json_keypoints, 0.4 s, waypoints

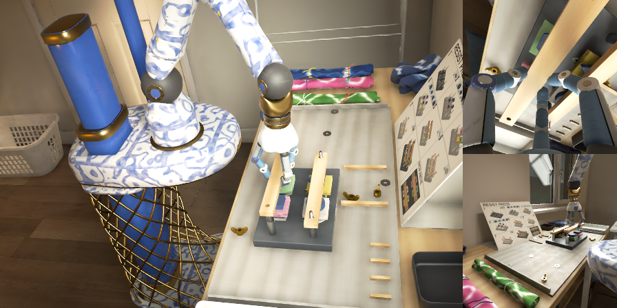R 390 -182 120, -8 0 -100, 100 -2 -8, 27, tips 0 -28 147, 13 13 143, -13 13 143. Base. Camera 604 -1027 830, -29 76 -58, 96 23 -18
{"arm": {"points": [399.8, -181.1, 239.4, 366.5, -181.2, 121.8, 413.2, -182.0, 117.9], "thumb": [0.0, -28.0, 146.7], "index": [12.8, 12.8, 143.2], "middle": [-13.1, 12.7, 143.2]}, "base": [0.0, 0.0, 0.000]}

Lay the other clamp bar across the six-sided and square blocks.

{"arm": {"points": [399.5, -181.0, 227.7, 373.8, -181.2, 109.4, 406.0, -181.8, 106.8], "thumb": [0.0, -13.2, 141.6], "index": [7.1, 4.3, 139.2], "middle": [-7.4, 4.3, 139.2]}, "base": [-0.2, -0.1, 0.000]}
